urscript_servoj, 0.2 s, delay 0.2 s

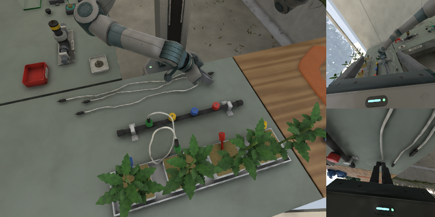R joints 59 46 -70 96 98 -55 -49, 631 -122 34, 9 69 -72, -100 9 -4, 9. L joints 45 26 -16 114 -80 74 -43, 564 40 355, 6 -98 -19, -95 0 -31, 128. Torso joints 733. Camera 1051 -488 676, -47 17 -87, 33 94 1
servoj([1.0298, 0.7958, -1.2275, 1.6776, 1.7141, -0.9518, -0.8556]) # right
rq_move(237) # right
servoj([0.7888, 0.4557, -0.2757, 1.9970, -1.3876, 1.2960, -0.7557]) # left
rq_move(0) # left
set_torso([0.733])

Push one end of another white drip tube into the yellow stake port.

servoj([1.1427, 0.8026, -1.2745, 1.7894, 1.5315, -0.9756, -0.8960]) # right
rq_move(255) # right
